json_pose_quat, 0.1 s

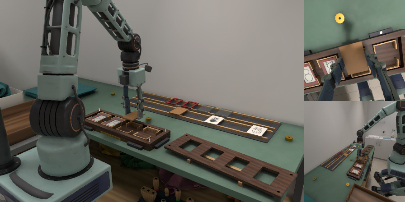R 427 102 84, 1 1 -100, 0 -100 -1, 55. Base. Camera -336 -601 512, 73 58 -35, 61 -79 -3
{"arm": {"position": [0.427, 0.102, 0.084], "rotation": [0.004, -1.000, 0.001, -0.007], "gripper": 0.055}, "base": [0.000, 0.000, 0.000]}

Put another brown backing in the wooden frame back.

{"arm": {"position": [0.399, 0.099, 0.070], "rotation": [0.003, -1.000, 0.002, -0.002], "gripper": 0.047}}
